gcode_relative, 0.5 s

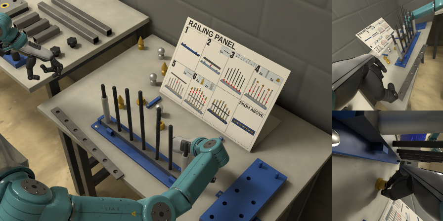R 654 -207 21, 64 36 -68, -49 87 0, 0, tips 15 39 124, 17 53 125, 6 44 75. L 457 238 171, -15 -21 -97, -82 58 0, 23, tips 17 -20 107, 16 -74 108, 6 -43 74. Base. Camera -44 -760 1117, 51 47 -73, 67 -74 0

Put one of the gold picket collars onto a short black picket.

T1 G91 G1 X-0.3 Y-5.3 Z37.1 A-0.1 B0.0 C4.4 S21.2
T1 M100 (thumb) -0.1 -17.5 0.3
T1 M100 (index) -1.3 18.4 0.2
T2 G91 G1 X0.0 Y0.0 Z0.0 A0.0 B0.0 C0.0 S23.3
